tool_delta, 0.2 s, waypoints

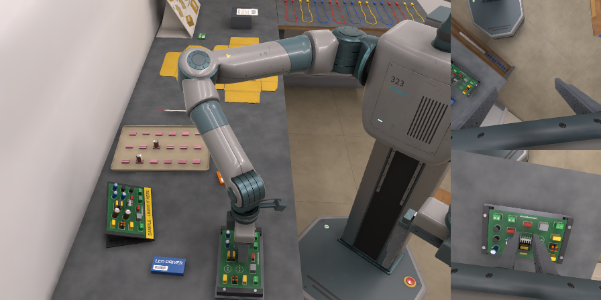R 53 937 596, 0 100 0, -5 0 -100, 28. L 350 630 337, 0 100 0, 73 0 -69, 128. Base. Camera 992, 0 68 73, 100 -1 0

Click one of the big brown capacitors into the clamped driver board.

R500500497500500500510 L500500500 B500500500
